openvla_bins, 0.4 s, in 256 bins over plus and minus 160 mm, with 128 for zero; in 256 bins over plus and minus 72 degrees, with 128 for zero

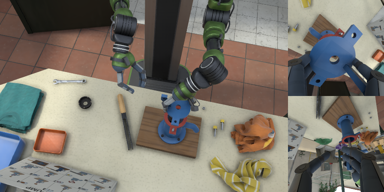R -30 -37 1093, 43 82 37, 79 -54 28, 29, tips 0 -24 145, 12 22 146, -12 23 147. L 125 45 1103, -19 53 83, -92 19 -34, 66, tips 0 43 143, 12 -42 145, -12 -39 145. Camera 1277, 1 -46 -89

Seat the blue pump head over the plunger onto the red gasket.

139 133 133 126 124 117 60 128 128 128 128 128 128 128 128 128 128 136 140 127 128 128 103 128 128 128 128 128 128 128 128 128
